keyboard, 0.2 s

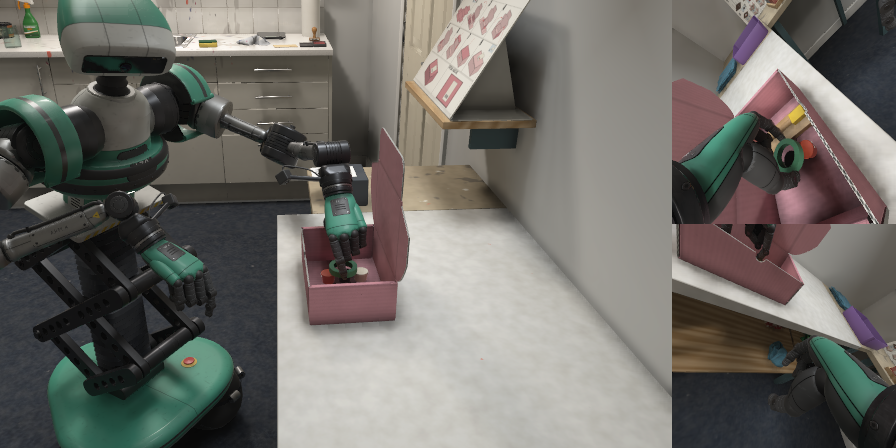R -257 605 897, 8 100 -4, 91 -9 -41, 32, tips 15 15 125, 15 79 125, 7 44 74, -10 40 66, -21 39 59. L 16 573 1002, 13 99 2, -11 -1 99, 33, tips 15 -13 124, 15 -79 126, 6 -45 63, -10 -43 56, -22 -42 51. Base. Camera 1415, 0 43 90, 100 -1 0

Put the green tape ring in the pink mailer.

L> thumb 0 1 0 index 0 -2 0
